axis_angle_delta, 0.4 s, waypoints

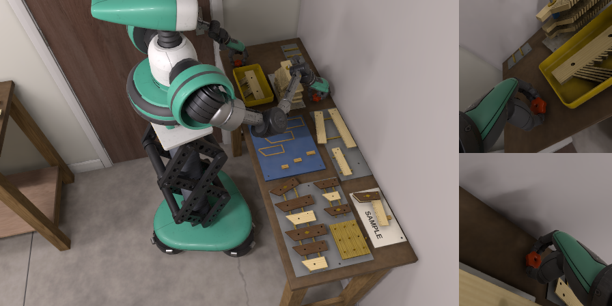R 606 -51 873, 2 1 -100, 96 -27 2, 29, tips 15 23 124, 24 67 126, 6 68 125, -9 40 59, -21 40 53. L 411 339 866, -1 -1 -100, -96 27 1, 28, tips 15 -24 124, 24 -68 126, 7 -67 125, -10 -40 59, -21 -39 54. Base. Camera -215 -915 2033, 23 54 -81, 89 -45 -4

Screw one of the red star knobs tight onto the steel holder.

right position: -1.4 1.1 7.0; rotation: -0.65 -0.06 -0.76 0.7; gripper: 1.5; thumb: 0.2 2.3 -0.6; index: -0.2 -1.2 -0.3; middle: 0.0 -0.7 -0.2; ring: 0.0 0.1 -0.1; little: 0.0 0.1 -0.2
left position: 0.0 0.0 0.0; rotation: -0.14 -0.43 0.89 0.9; gripper: 1.4; thumb: 0.3 -2.0 -0.5; index: -0.2 1.2 -0.3; middle: -0.1 0.8 -0.2; ring: -0.1 -0.1 -0.3; little: 0.0 -0.1 -0.2
base: 0.0 0.0 0.0
